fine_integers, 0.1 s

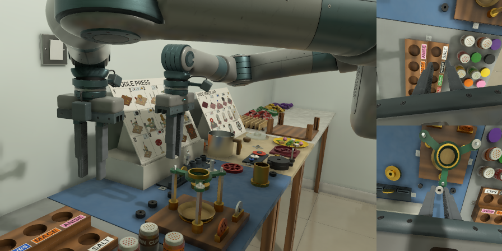R 554 84 181, 0 0 -100, 4 100 0, 20. L 617 332 190, 0 0 -100, -97 -23 0, 32. Base. Camera 151 808 449, 44 -87 -22, -89 -46 5
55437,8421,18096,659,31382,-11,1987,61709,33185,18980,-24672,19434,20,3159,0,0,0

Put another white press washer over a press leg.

55428,8459,18091,651,31380,13,0,61714,33188,18974,-24669,19433,25,3159,-7,5,2
